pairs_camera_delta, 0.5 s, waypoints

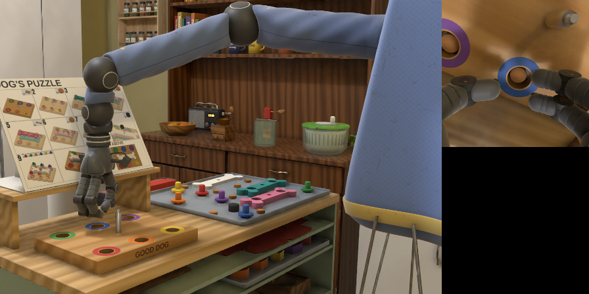R -311 172 1416, -2 99 16, -29 15 -95, 32, tips 0 -28 158, 15 26 160, -15 26 160. Base. Camera 1338, 1 -99 -15

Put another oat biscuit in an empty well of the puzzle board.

position x=+90 y=-38 z=+55 rotation rx=+0.1 ry=-7.7 rz=-1.3 thumb thumb_x=+0 thumb_y=+0 thumb_z=+0 index index_x=+0 index_y=+1 index_z=+0 middle middle_x=+0 middle_y=+0 middle_z=+0 | base forward=+0 left=+0 turn_left=+0.1
